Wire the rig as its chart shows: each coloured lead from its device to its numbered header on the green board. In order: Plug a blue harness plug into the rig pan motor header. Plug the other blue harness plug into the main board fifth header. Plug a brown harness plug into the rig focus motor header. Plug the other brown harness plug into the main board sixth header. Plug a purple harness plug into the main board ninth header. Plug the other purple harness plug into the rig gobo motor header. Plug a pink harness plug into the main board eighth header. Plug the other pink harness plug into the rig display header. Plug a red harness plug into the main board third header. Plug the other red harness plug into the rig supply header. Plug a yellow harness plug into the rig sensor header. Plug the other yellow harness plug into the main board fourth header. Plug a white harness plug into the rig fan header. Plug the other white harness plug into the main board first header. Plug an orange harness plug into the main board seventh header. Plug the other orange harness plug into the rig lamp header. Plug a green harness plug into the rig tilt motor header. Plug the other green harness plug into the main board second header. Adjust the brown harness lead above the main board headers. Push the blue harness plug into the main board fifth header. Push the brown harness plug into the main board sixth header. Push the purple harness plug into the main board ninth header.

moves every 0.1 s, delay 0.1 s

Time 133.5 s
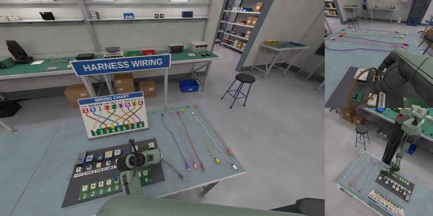C541 R487680340492586551600505509011t519535648i521578650m508551583r487549574e489666231 E415542

R500498499m500500503
R501487494m500501502r500500502
R502474488
R503459484501498499500
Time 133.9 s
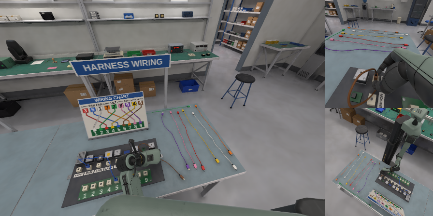C541 R487678339492586551600505508012t519534648i521578650m508552588r487548579e489666230 E415542

R505450482501496496500
R514457481495492488500
R524470482488488481500
R529483483483487478500
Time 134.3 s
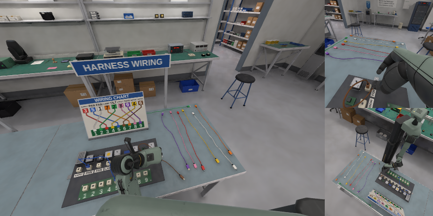C541 R491659331496587548599496515012t519534648i521578650m508553589r487549579e488666232 E415542

R530493485480488477500
R530498485478489476500
R530500486475490476500
R530503487472492478500
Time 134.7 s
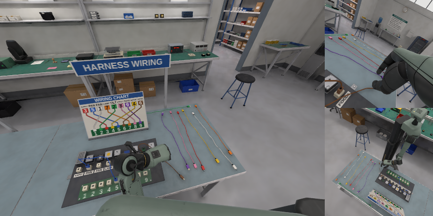C541 R505655322520595522588472539012t519534648i521578650m508553589r487549579e488666233 E415542

R528507488470493480500
R525514489468494482500
R522520491467495484500
R519527492467497487500
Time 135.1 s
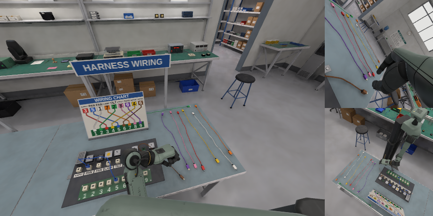C541 R518658315548586484573471562012t519534648i521578650m508553589r487549579e488666235 E415542

R517533494469498489500
R513533496477500493500
R506529498490502498500
R501519499498502501500
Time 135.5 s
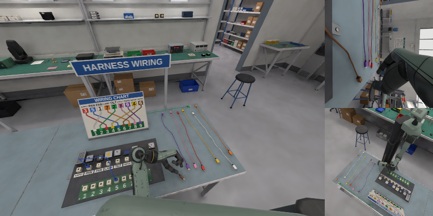C541 R526670311561562451568491572012t519534648i521578650m508553589r487549579e488666237 E415542

R500508499500501501500
hold
hold
R500501500500500500500i499501500
